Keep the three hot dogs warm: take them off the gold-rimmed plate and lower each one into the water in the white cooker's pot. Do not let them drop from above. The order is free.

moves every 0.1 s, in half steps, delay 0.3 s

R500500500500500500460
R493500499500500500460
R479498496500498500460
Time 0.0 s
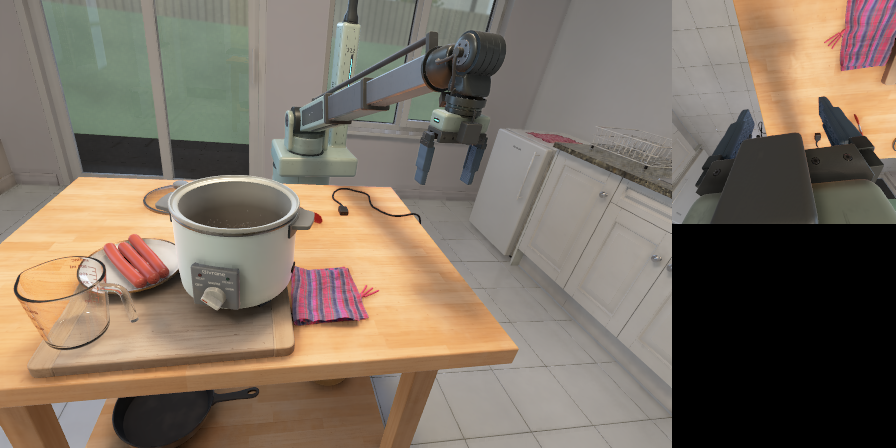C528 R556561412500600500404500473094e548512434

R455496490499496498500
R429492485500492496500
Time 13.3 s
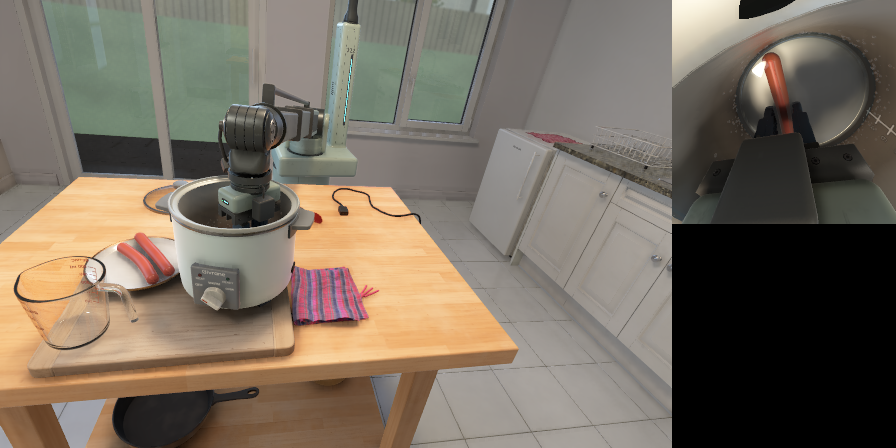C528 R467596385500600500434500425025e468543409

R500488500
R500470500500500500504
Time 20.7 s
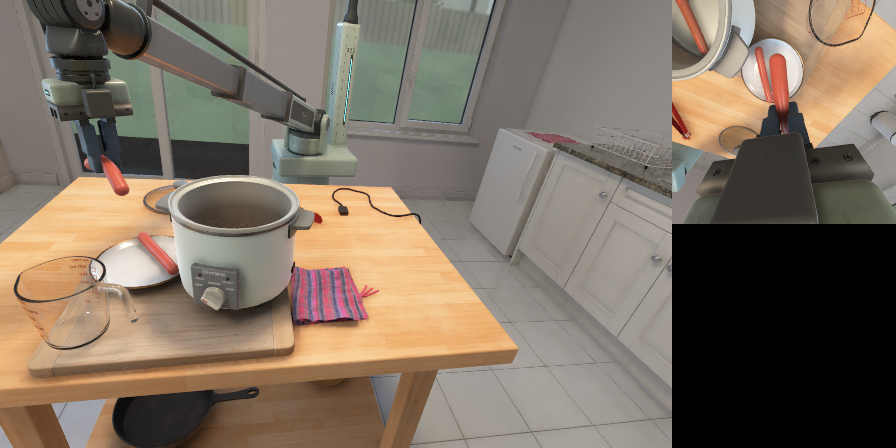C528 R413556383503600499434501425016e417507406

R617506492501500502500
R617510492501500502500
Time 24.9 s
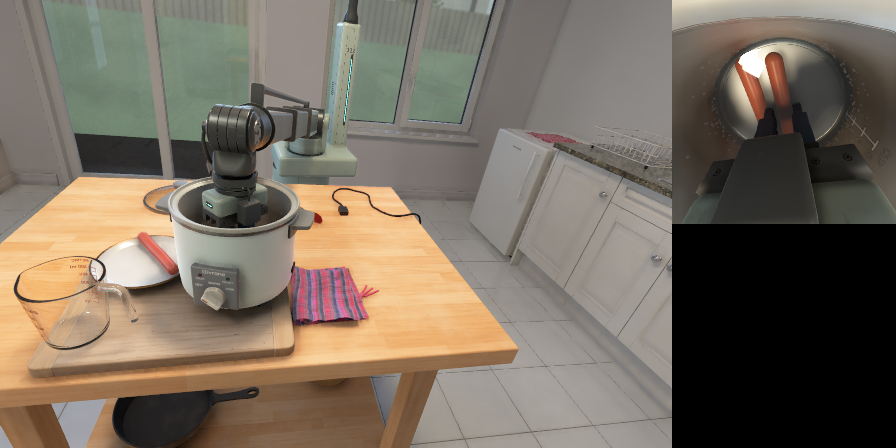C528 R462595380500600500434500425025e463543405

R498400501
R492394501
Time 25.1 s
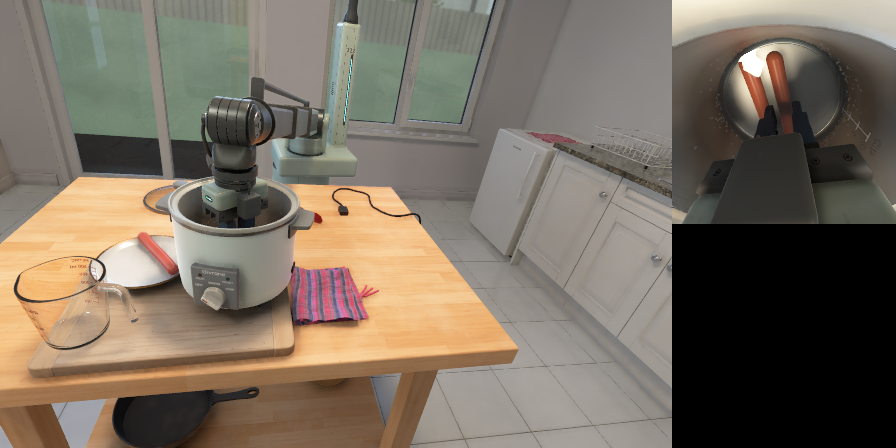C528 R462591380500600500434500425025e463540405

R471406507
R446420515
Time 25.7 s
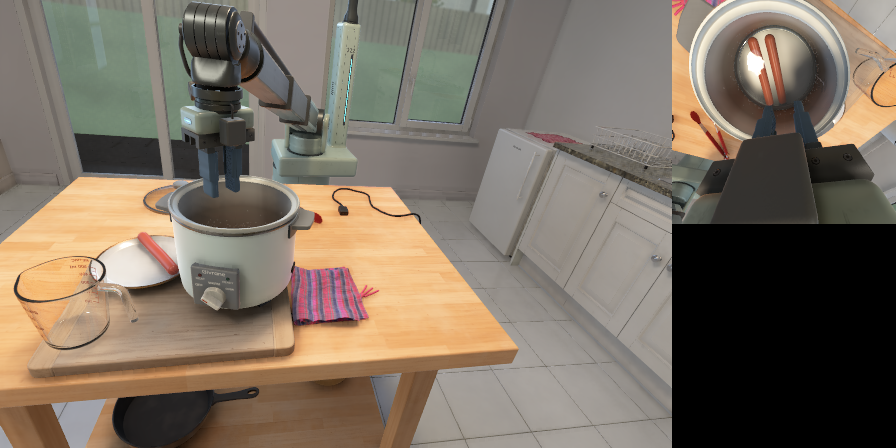C528 R454563382501600499434500425029e458515405

R396506526499504492500
R399514527499504492500
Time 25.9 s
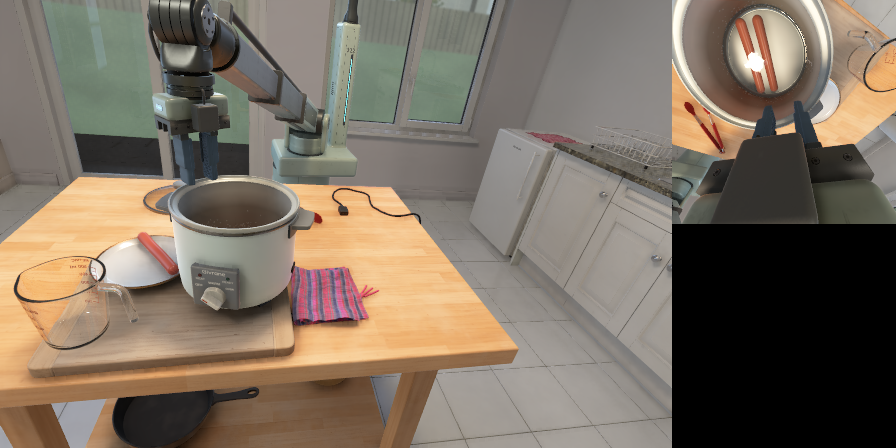C528 R444561385503600499433502426029e448512408

R422538520500502494500
R446564515498502494500
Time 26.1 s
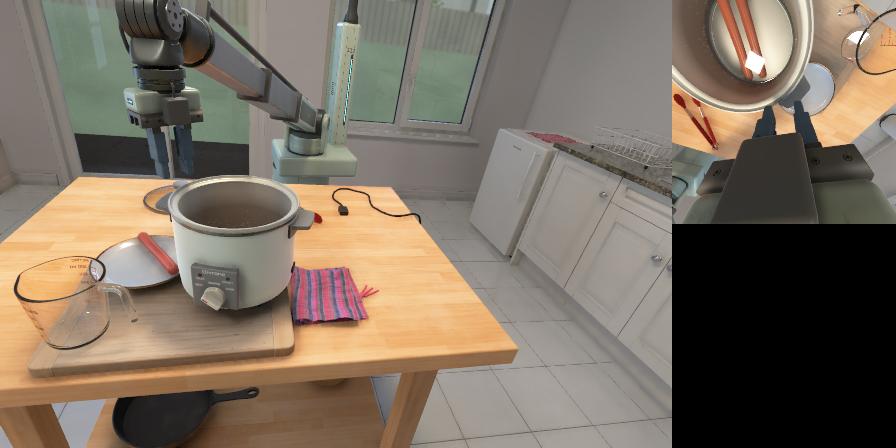C528 R430561389507600498432503427029e431512413

R471592507498502494500
R489602504498502494500
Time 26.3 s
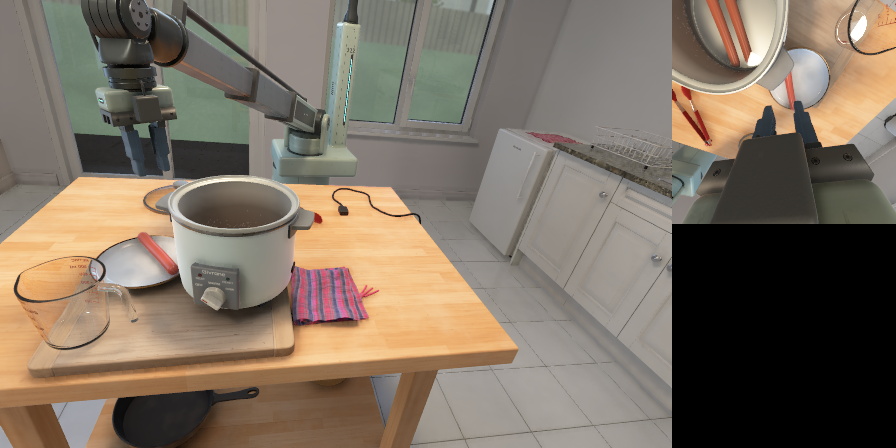C528 R421565391509600498431505427029e421515415

R502596499499502496500
R502580499
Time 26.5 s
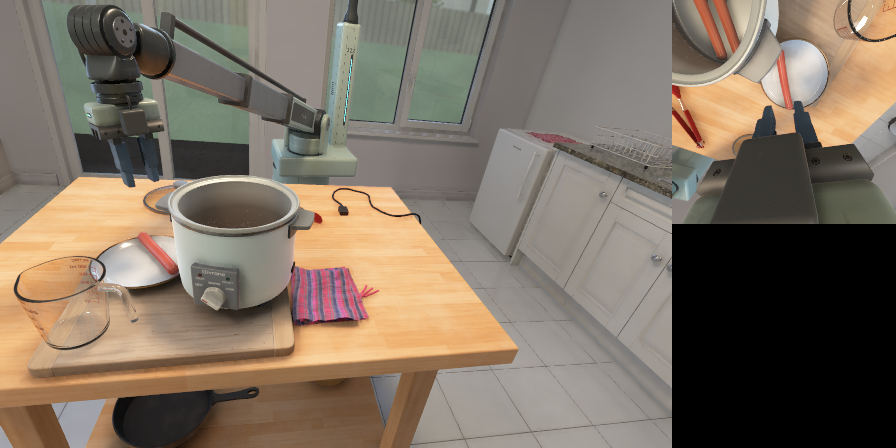C528 R417571392511599497431505428029e419519416

R502558499
R500534500500500500500
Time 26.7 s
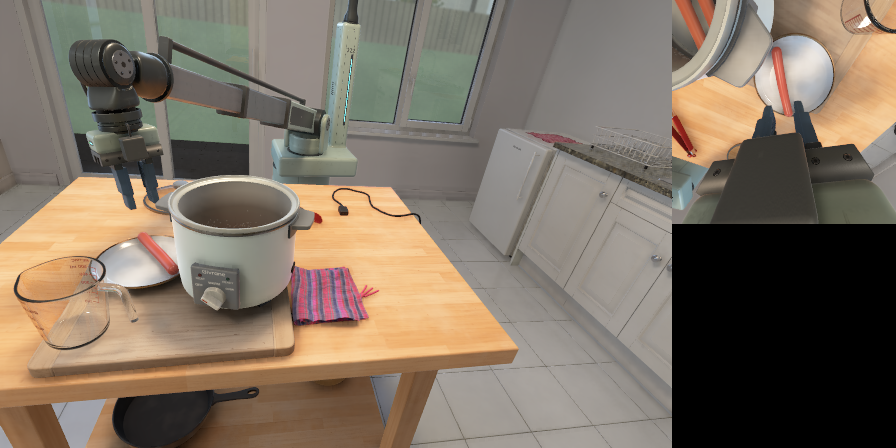C528 R417584392513599496431506428029e416533418

R500516500
hold
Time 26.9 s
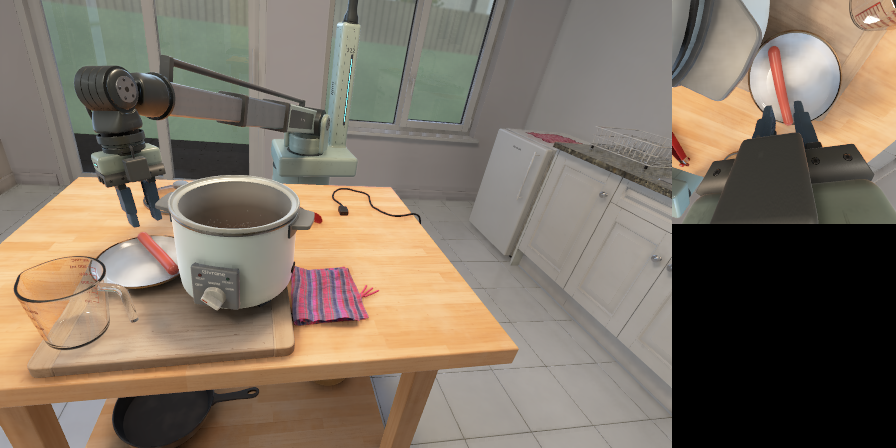C528 R417591392513599496430506428029e416539418

hold
hold
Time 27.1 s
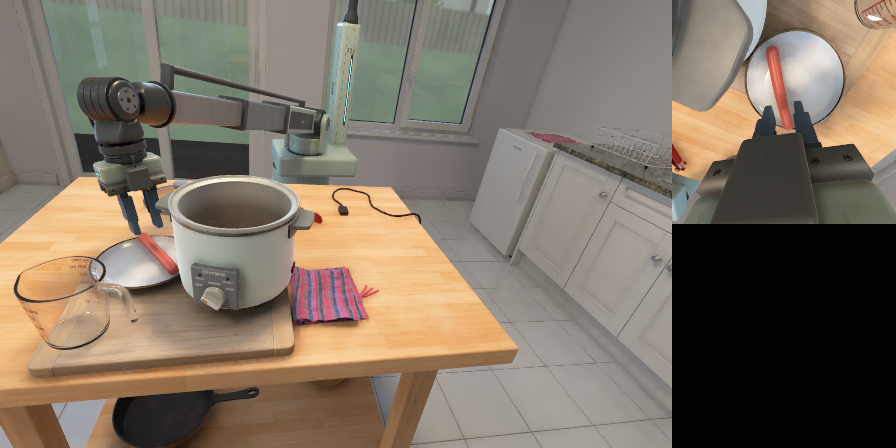C528 R417593392513599496430507428029e416541418

R503512501
R507528501500498500500
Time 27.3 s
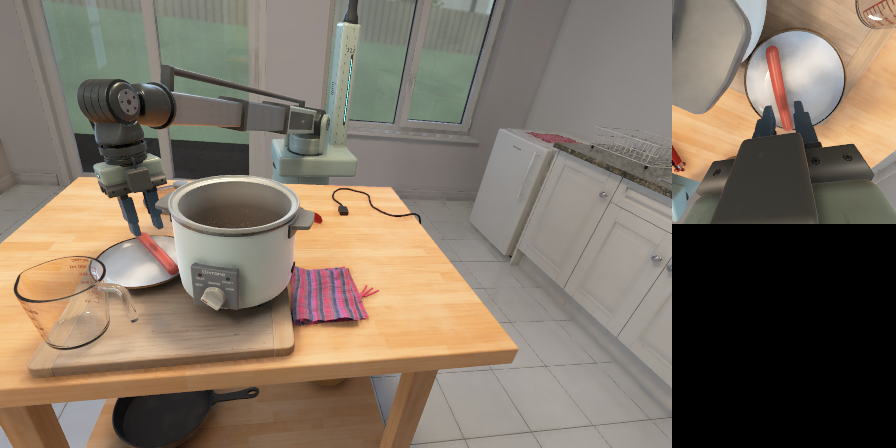C528 R417593392513599496430507428029e416541418

R512544502500496500500
R512552504
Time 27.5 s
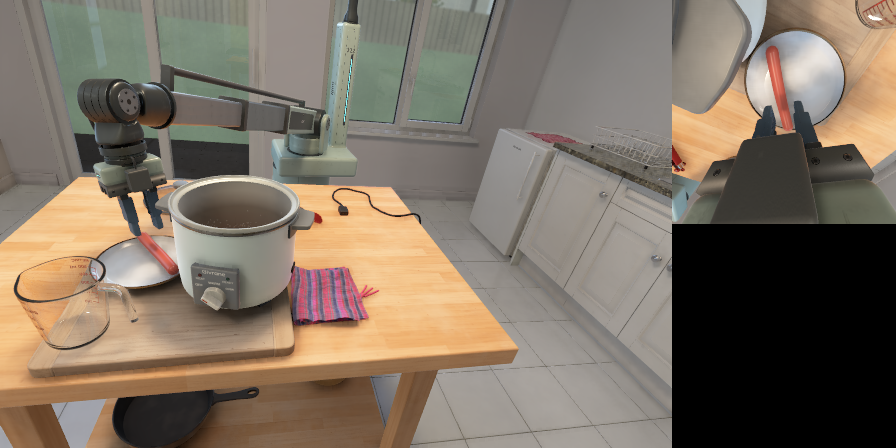C528 R418594392513599496430507428029e416542418

R510548503500498500500
R506536500
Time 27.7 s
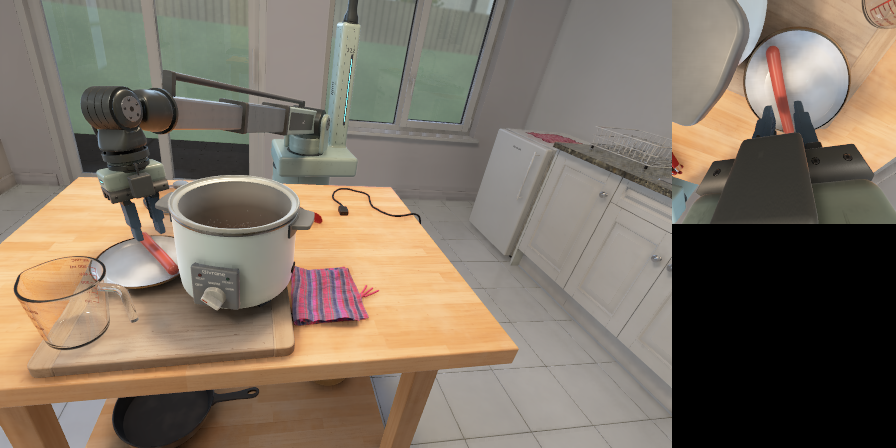C528 R418597392513599496431507428029e417544418

R506524498
R504516499
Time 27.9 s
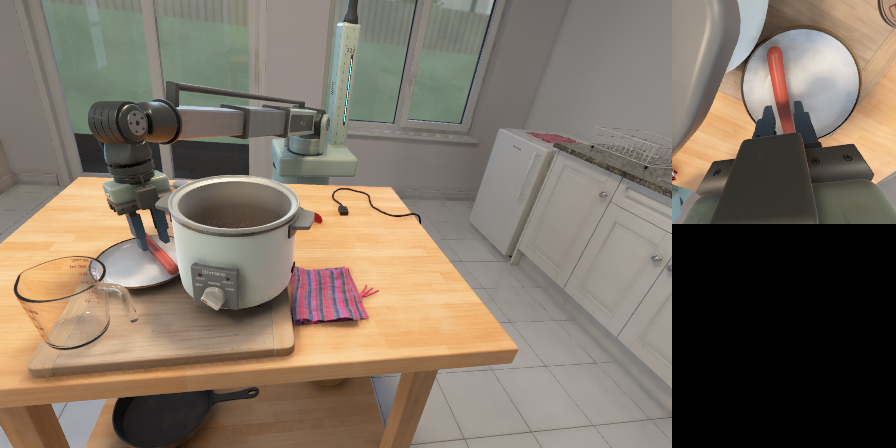C528 R420604393513599497432507427029e418551418

R500508500
R500504500
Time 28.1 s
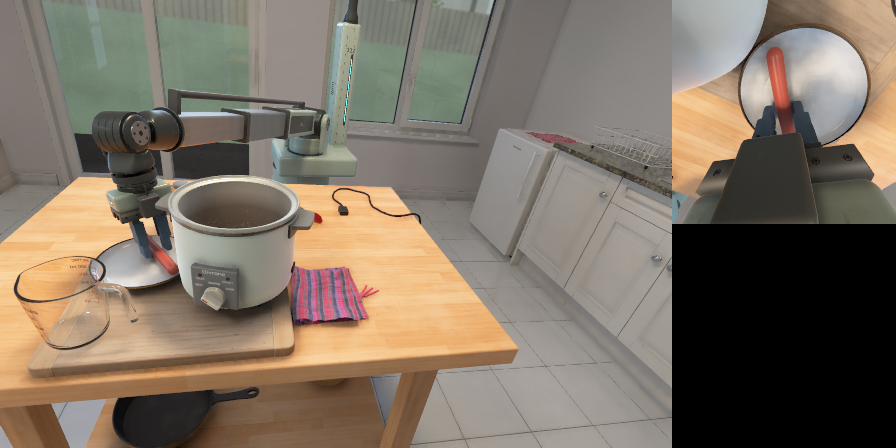C528 R420606392513599497432507427029e419552418

hold
R500500500
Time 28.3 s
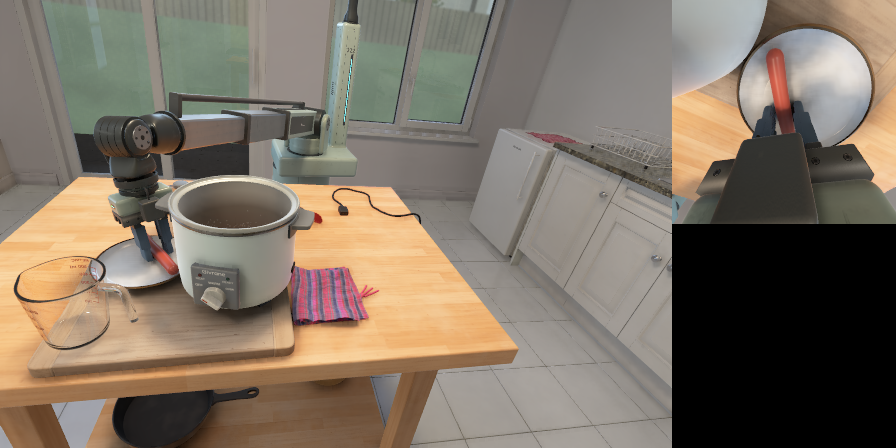C528 R420607392513599496432507427029e419554418

R500500500500500500497
R500502500500500500496
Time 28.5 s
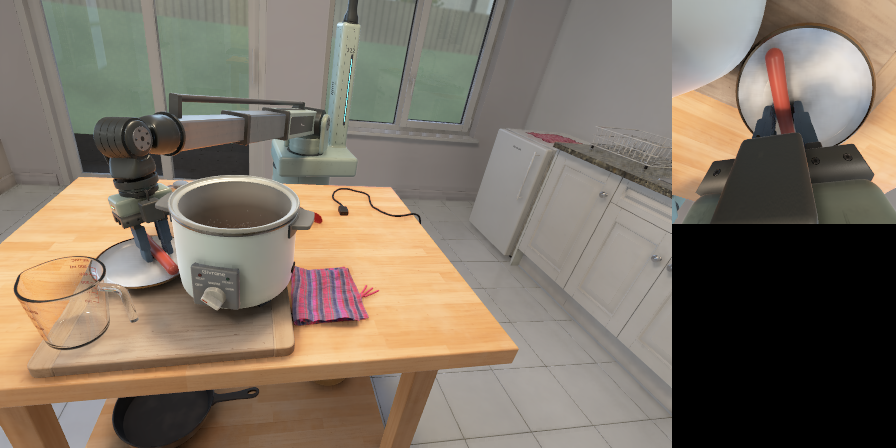C528 R420607392513599496432507427029e419554418

hold
R500502500500500500497
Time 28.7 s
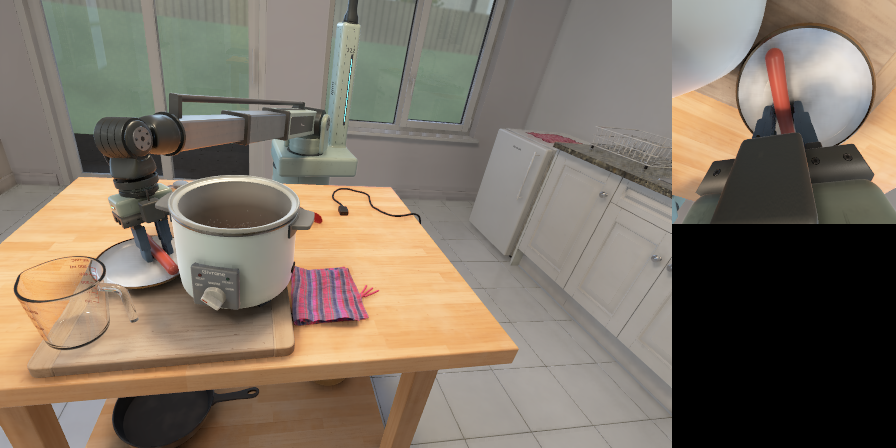C528 R420607392513599496432507427029e419554418

hold
R500502500500500500497
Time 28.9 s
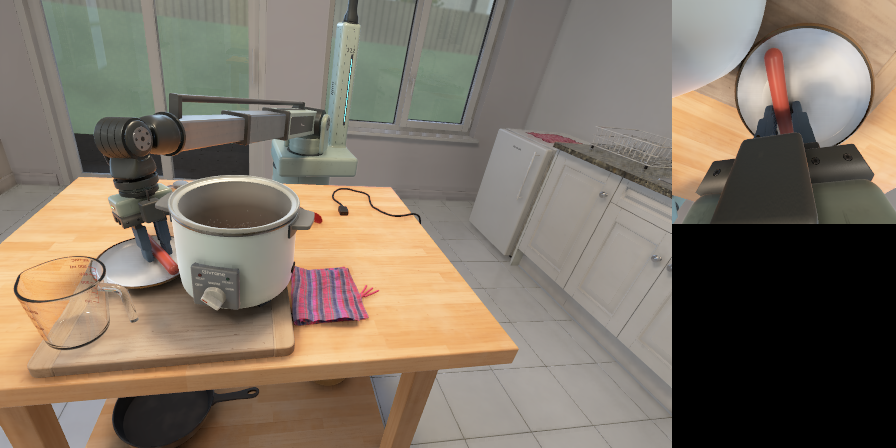C528 R420608392513599496432506427025e419554418

hold
R500502500500500500497
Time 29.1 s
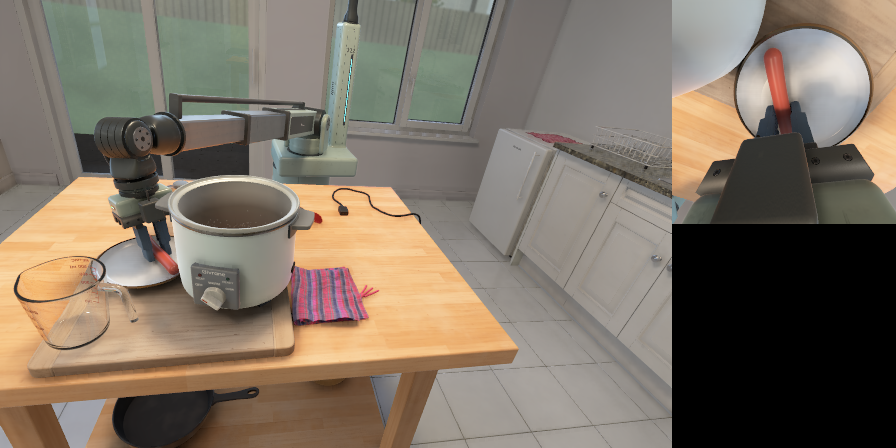C528 R420608392513599496432506427022e419554418

hold
R500502500500500500497
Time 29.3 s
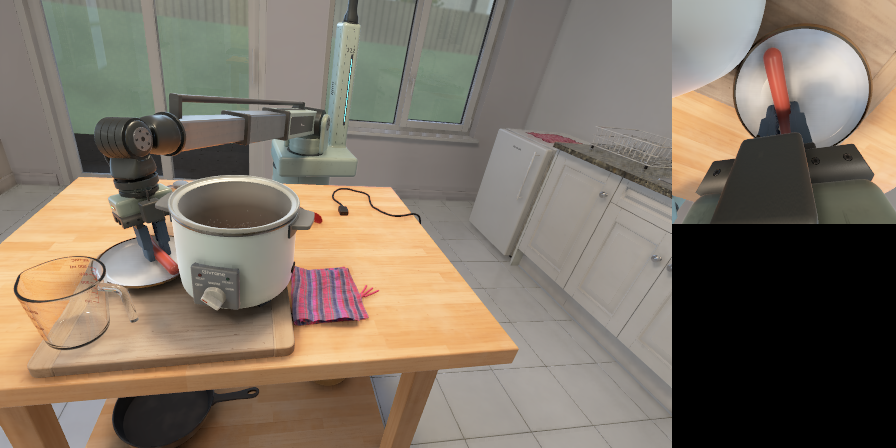C528 R420608392513599496432506427019e419554418

R500500500
R500492500
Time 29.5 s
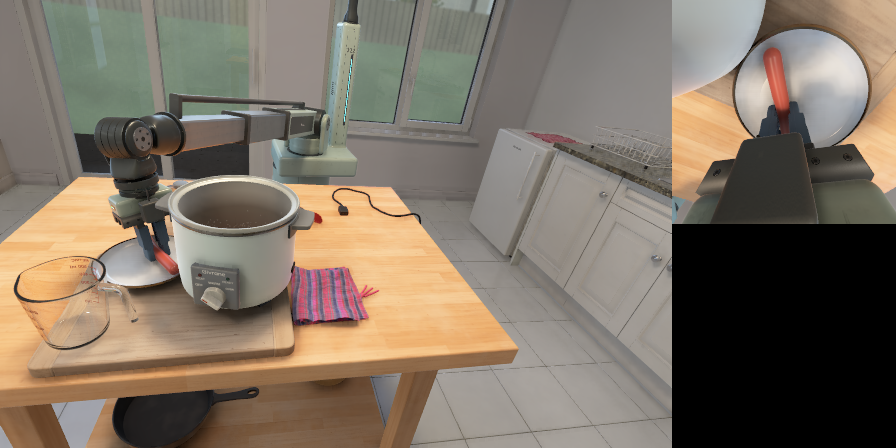C528 R420608392513599496432506427017e419554418

R496480501
R486460501
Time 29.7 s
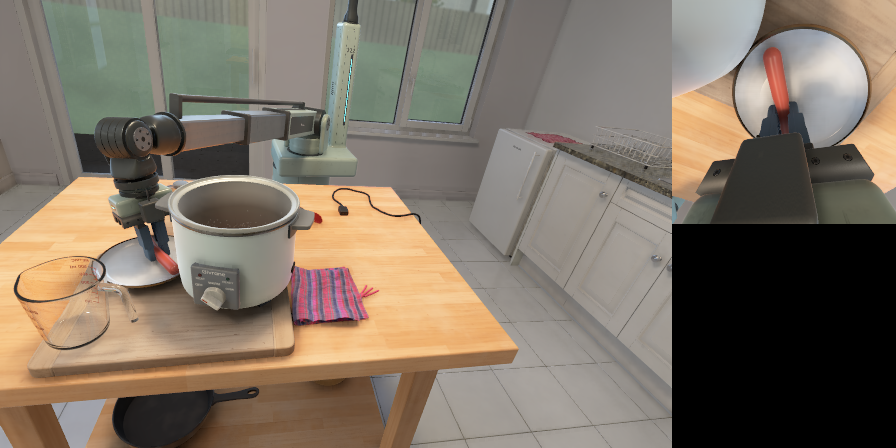C528 R420608392513599496432506427016e419554418

R472444500
R459422499
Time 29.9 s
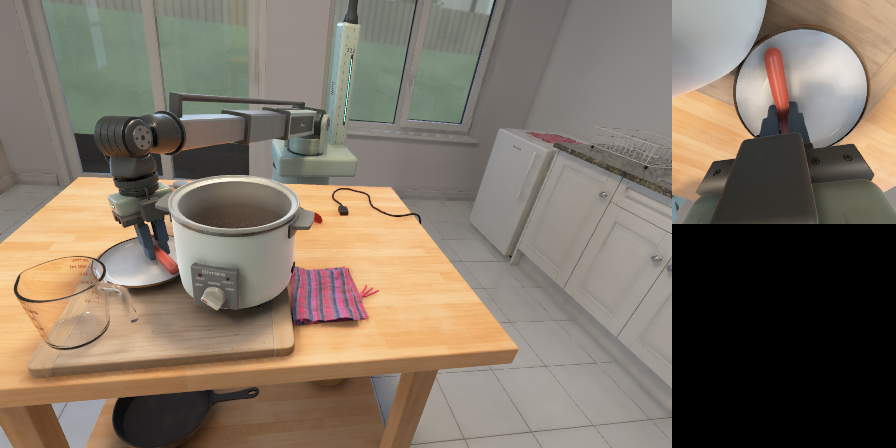C528 R420606392513599496432506427016e419553418

R453406501501500502500
R460392501501498504500
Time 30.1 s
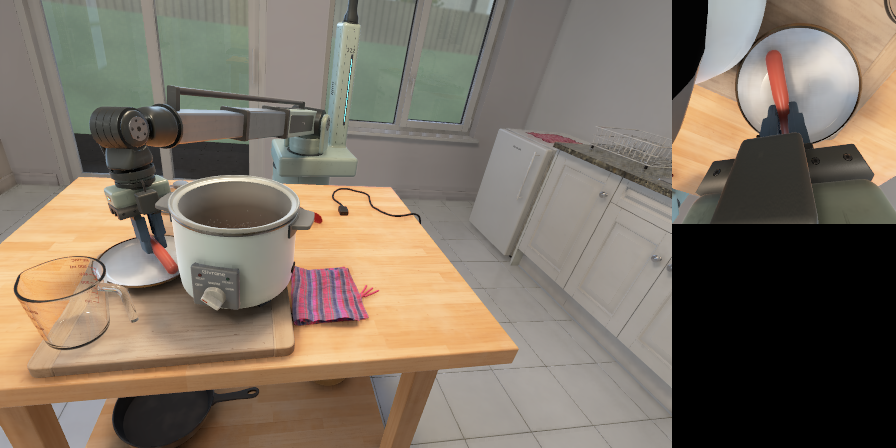C528 R417600392513599496432506427016e416548418

R475388501501498504500
R487382499501498504500
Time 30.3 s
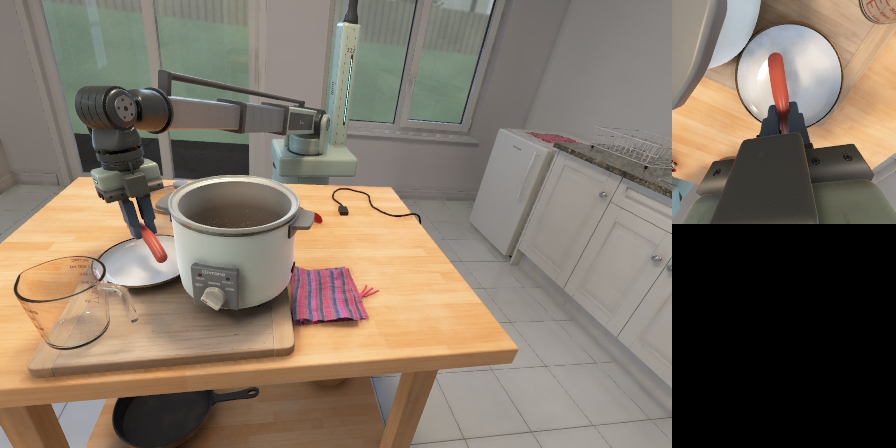C528 R414593392513599496432506427016e415544418

R496388500500500506500
R509402496500500506500
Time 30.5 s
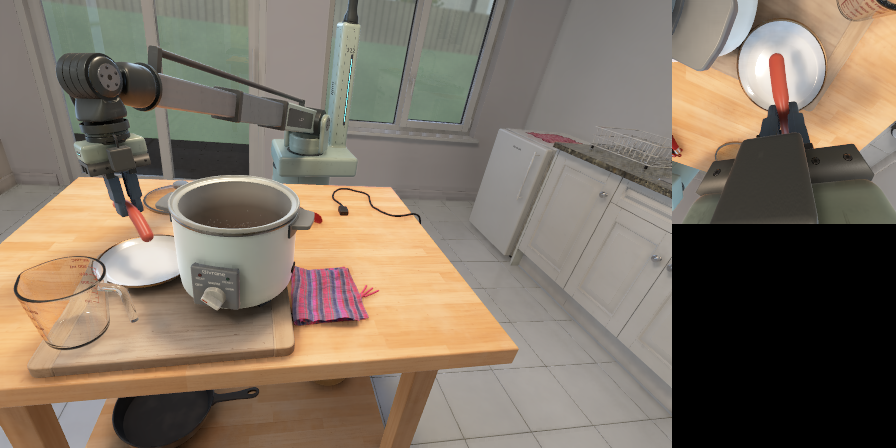C528 R410578393511599497433505426016e410528417

R527418493498500505500
R557446482498498505500
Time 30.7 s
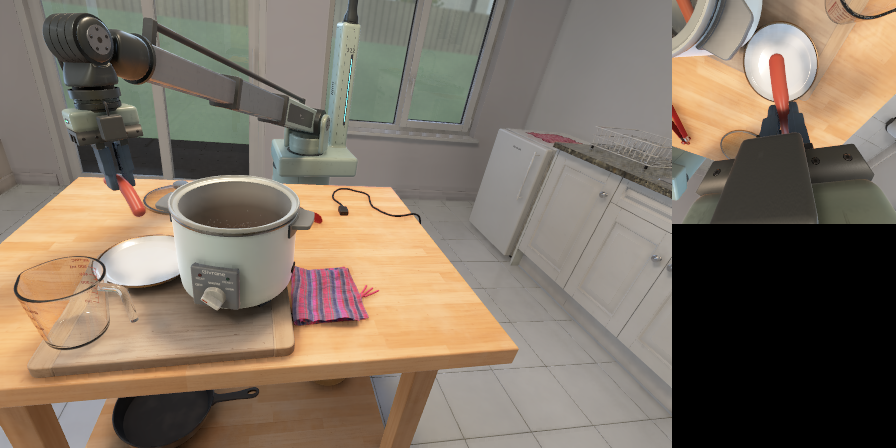C528 R409569393510599497433505426016e410522417

R586468472500498506500
R604492463502498506500
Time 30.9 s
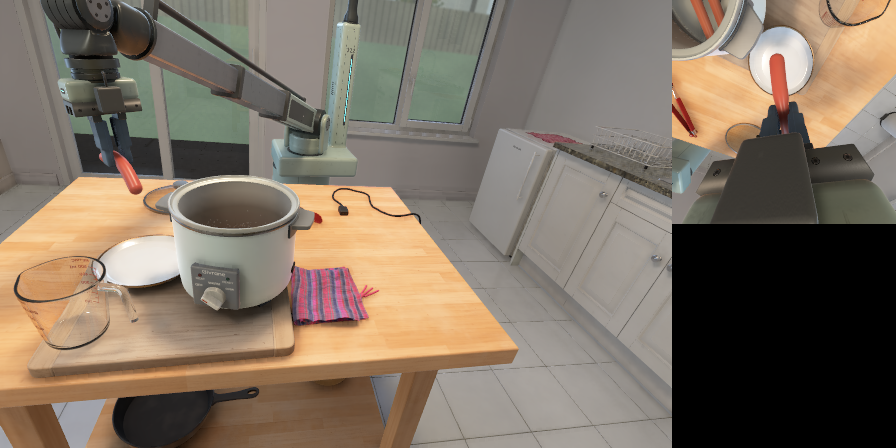C528 R411558392507600497433503426016e414509416

R607502462502500506500
R607508460501500504500
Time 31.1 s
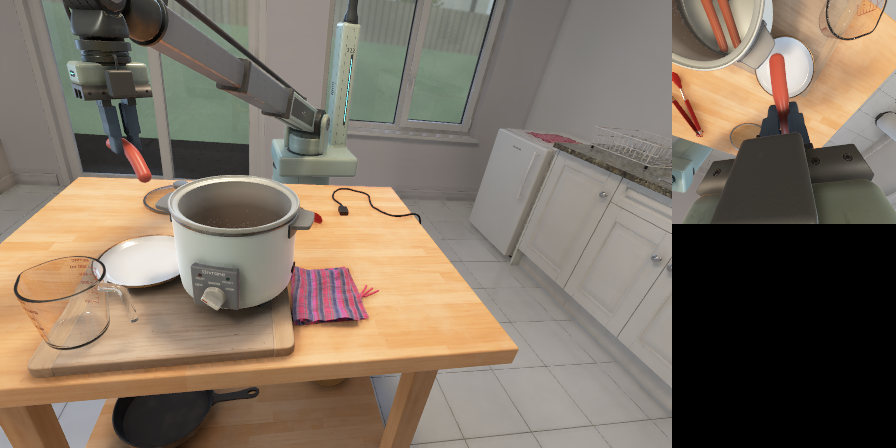C528 R420554389505600497433501426016e422505414

R609508459503498503500
R597508463503498503500
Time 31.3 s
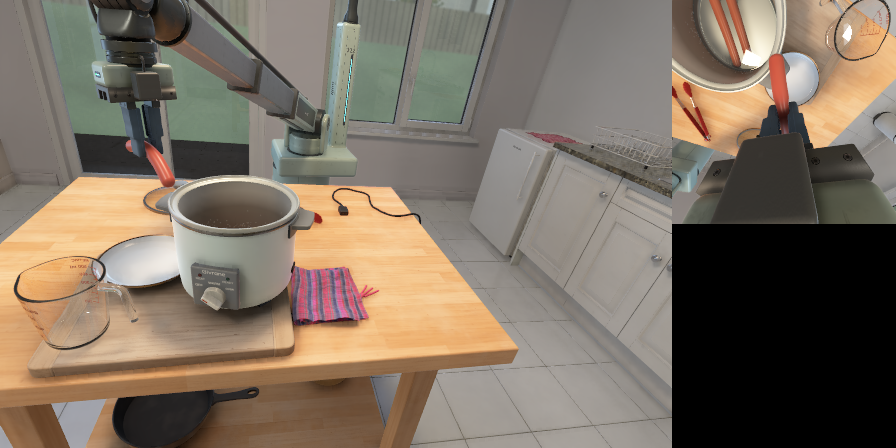C528 R428554386504600497433500425016e428505412

R583506469
R558504479501500502500
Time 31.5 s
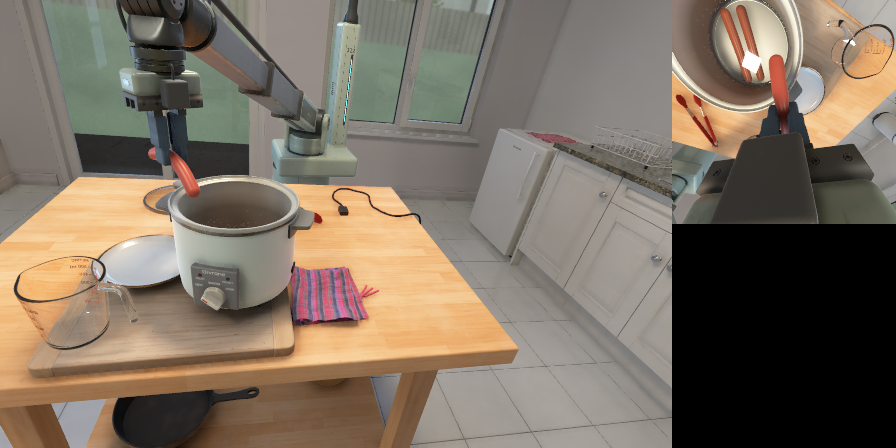C528 R439555382502600498434500425016e439506407

R538502487
R517500493
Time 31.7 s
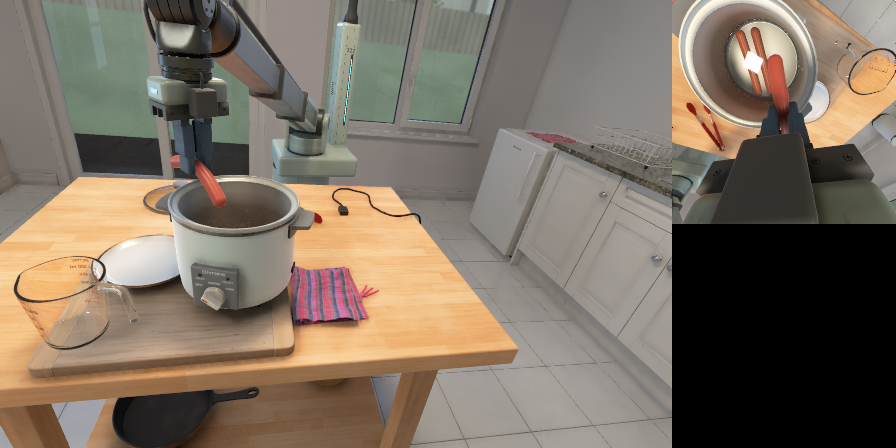C528 R451556377501600499434500425016e453506401

hold
R500500500
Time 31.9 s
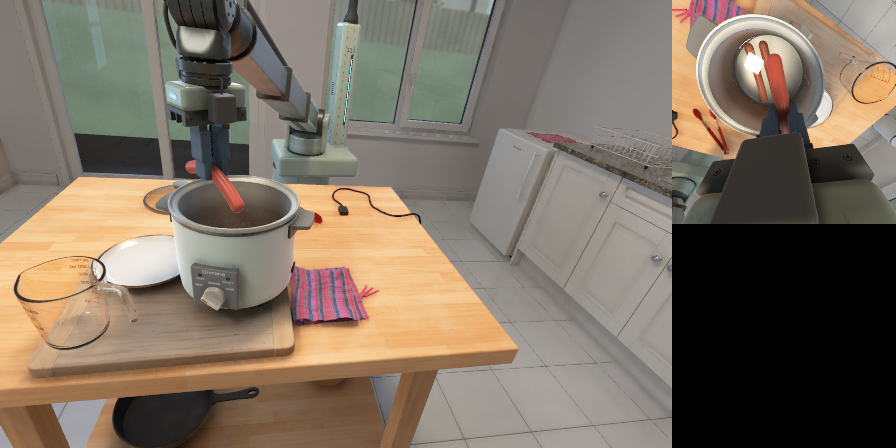C528 R455556376500600500434500425016e456507400

hold
hold
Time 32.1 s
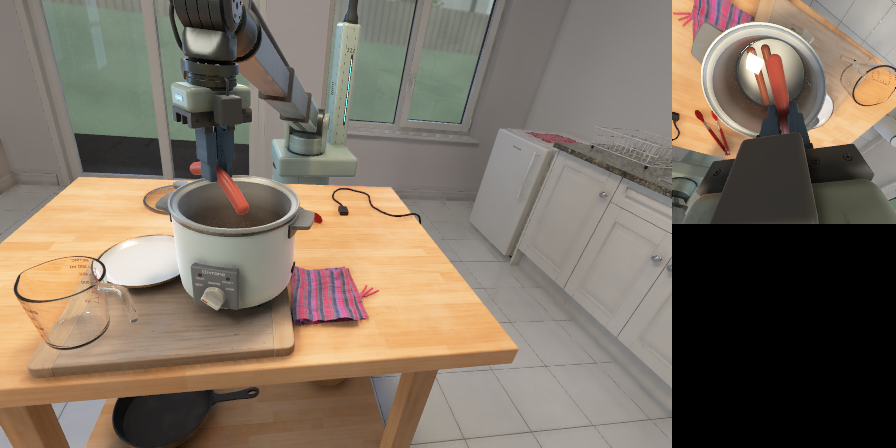C528 R456556376500600500434500425016e458507399

hold
hold
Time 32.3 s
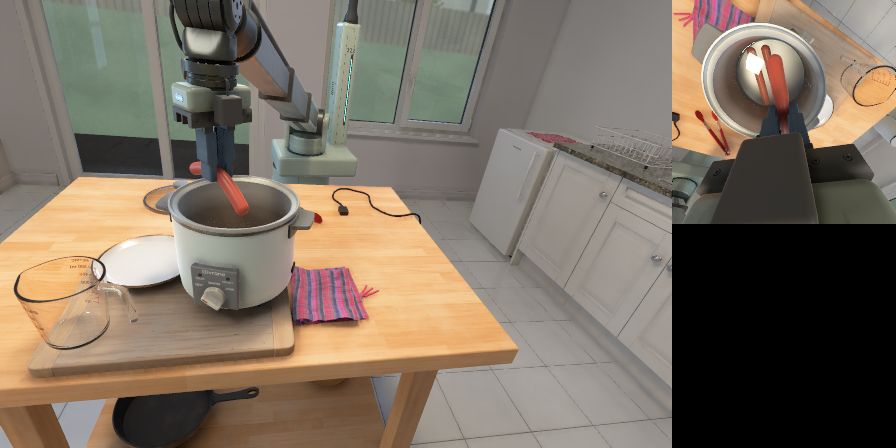C528 R456556376500600500434500425016e458507399

hold
R502514499
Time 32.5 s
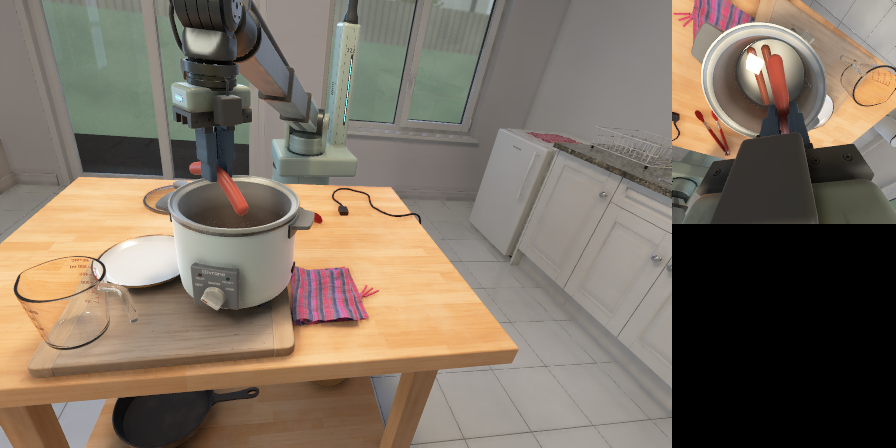C528 R456556376500600500434500425016e458507399

R502534499
R502564499
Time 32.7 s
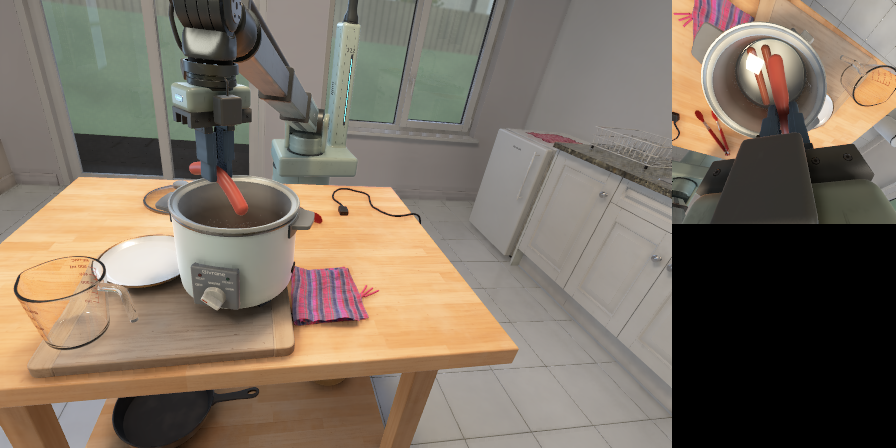C528 R456556376500600500434500425016e458507399

R500588500
R501606497
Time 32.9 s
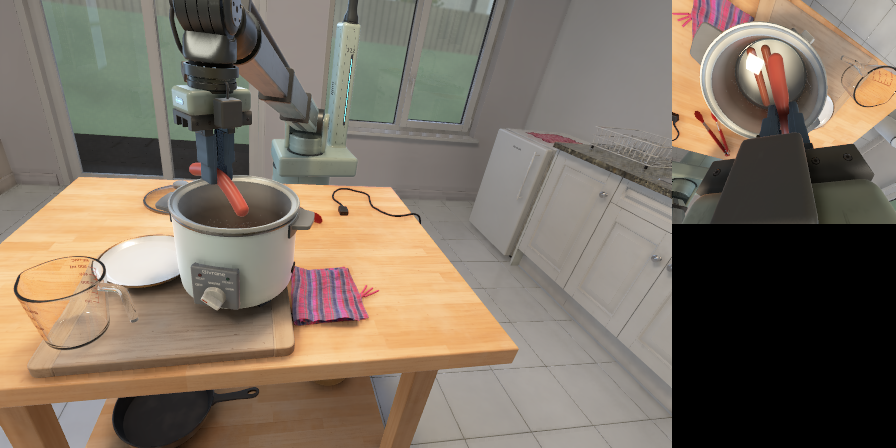C528 R456558376500600500434500425016e458508399

R500606500
R500588500
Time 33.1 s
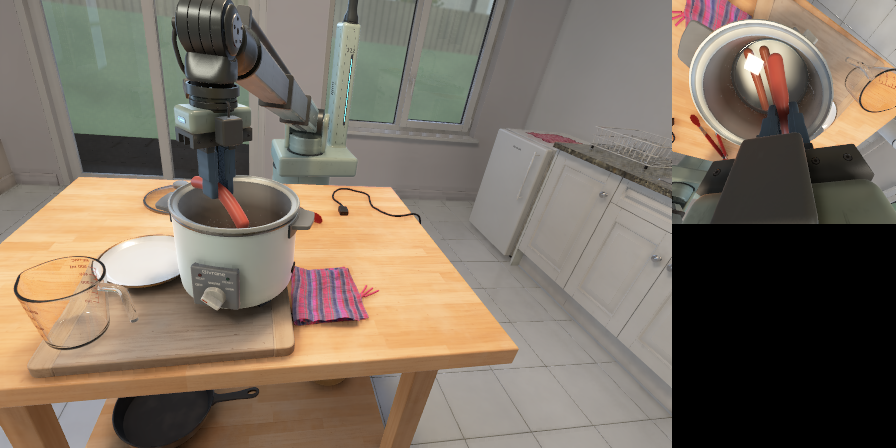C528 R456565375500600500434500425016e458513399

R500570500
R500552500
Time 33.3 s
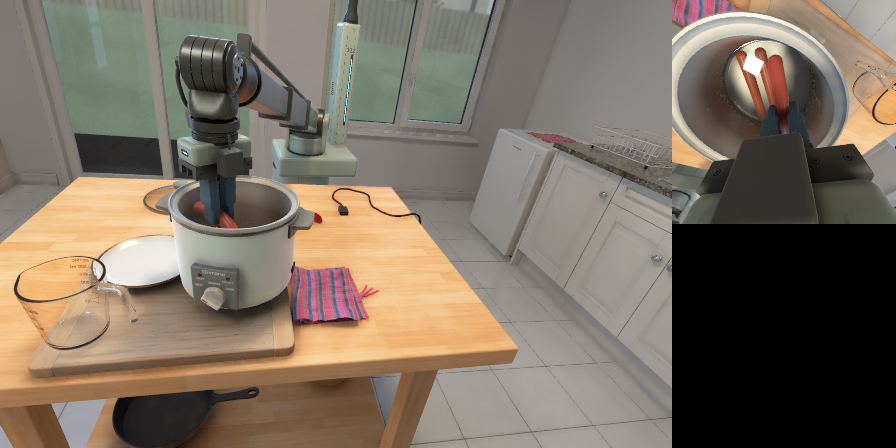C528 R457577375500600500434500425016e458523400

R500544500
R500534500
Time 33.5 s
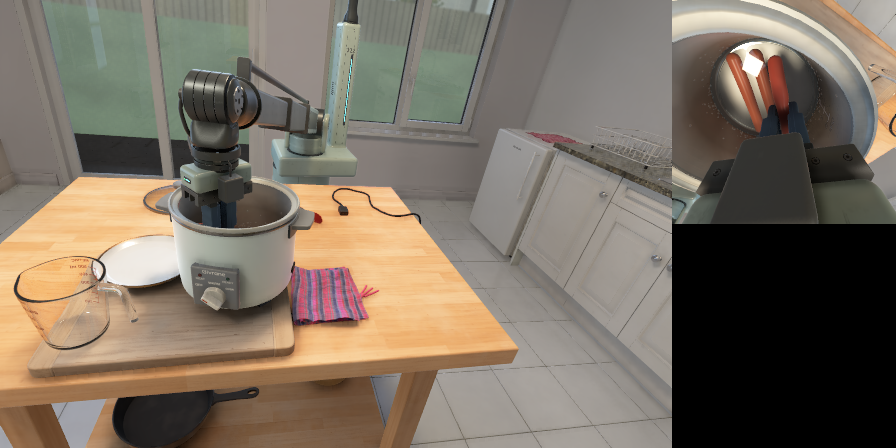C528 R456586375500600500434500425016e458532400

R500524500
R500512500
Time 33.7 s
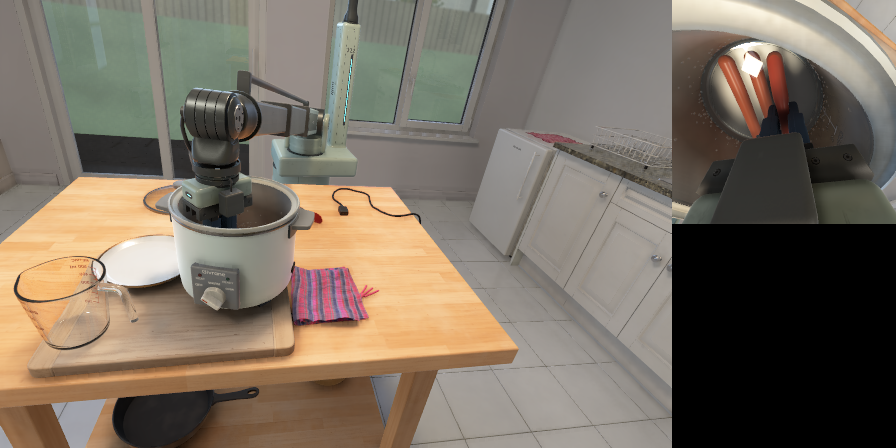C528 R457591375500600500434500425016e458538400

R500504500
hold
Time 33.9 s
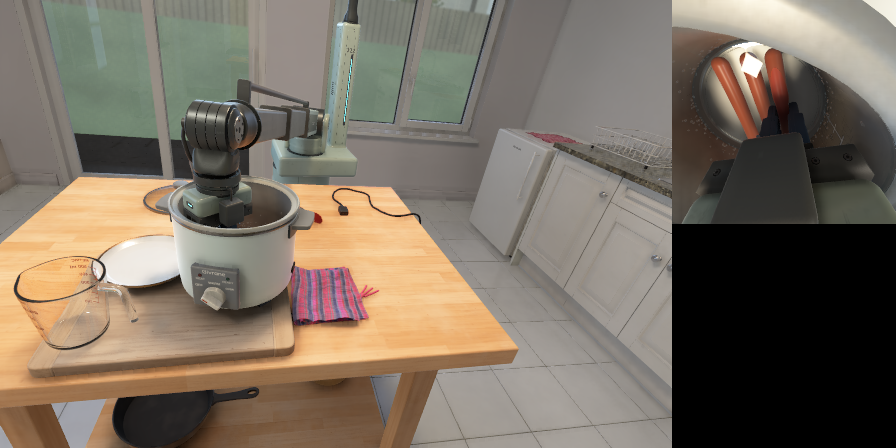C528 R457595375500600500434500425016e458542400

hold
R500500500500500500509
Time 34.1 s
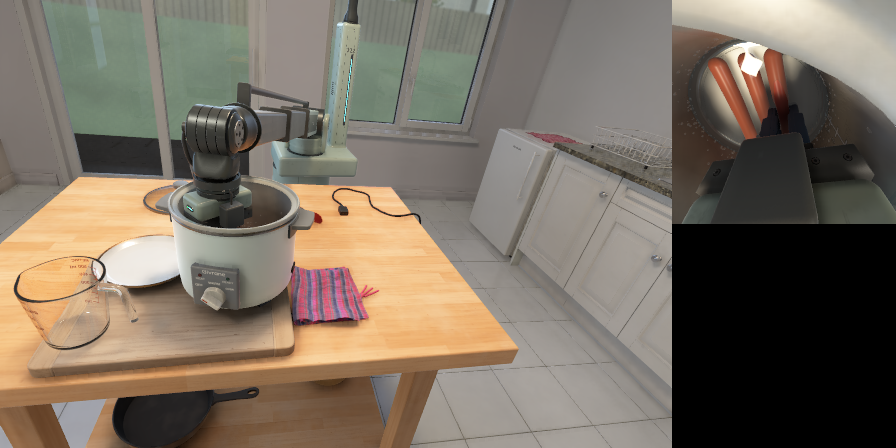C528 R456595375500600499434500425016e458543400

hold
hold
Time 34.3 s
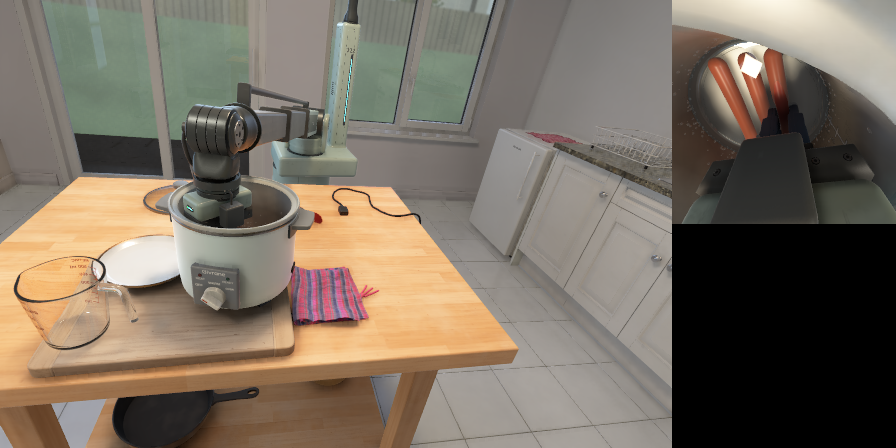C528 R456595375500600499434500425016e458543400

hold
hold
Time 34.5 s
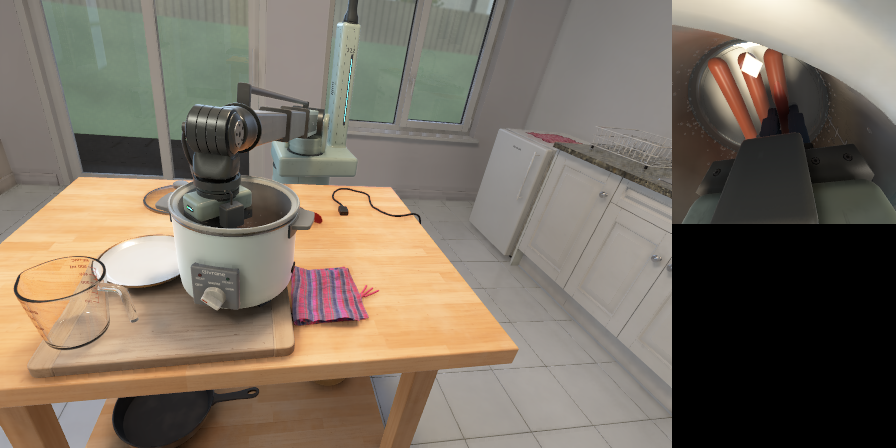C528 R456595375500600499434500425016e458543400

hold
hold
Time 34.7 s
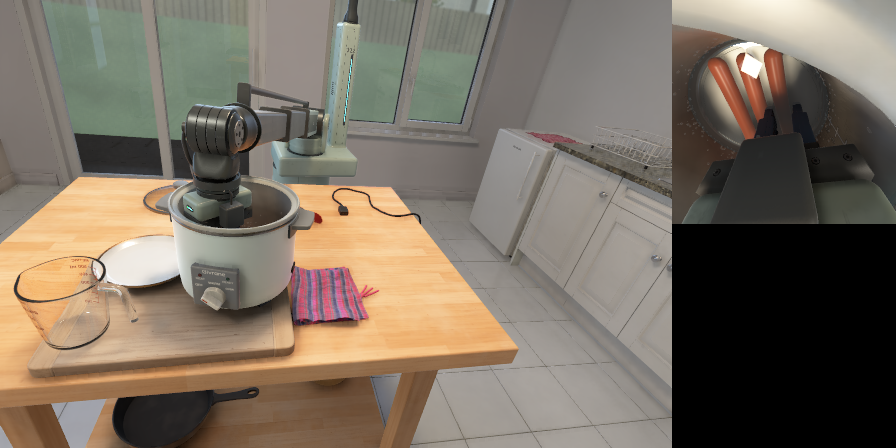C528 R456595375500600499434500425025e458543400

hold
R500490500
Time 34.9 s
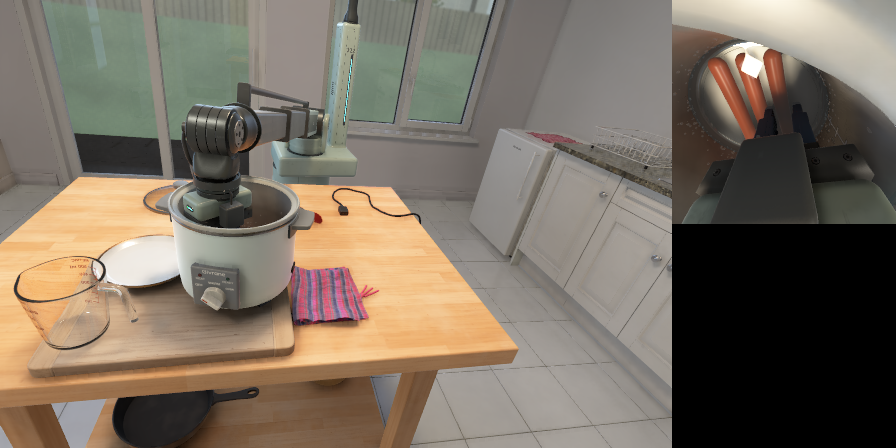C528 R456595375500600499434500425025e458543400

R500474500
R500448500
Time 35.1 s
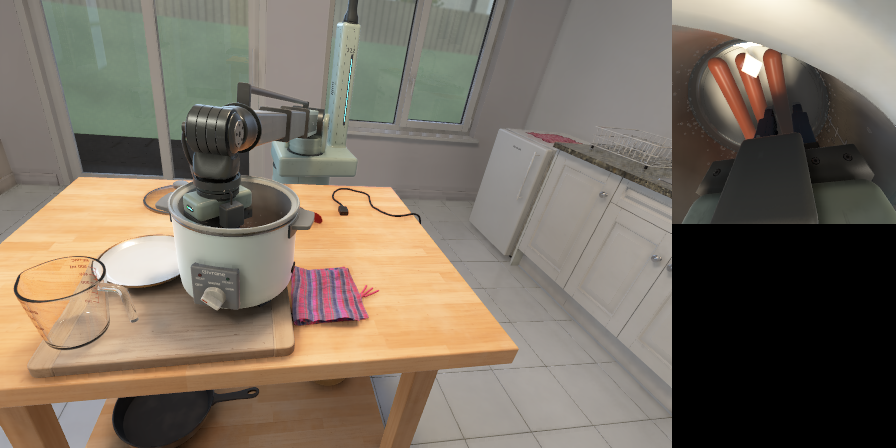C528 R456595375500600499434500425025e458543400

R500426500500500500540
R500410500500500500540
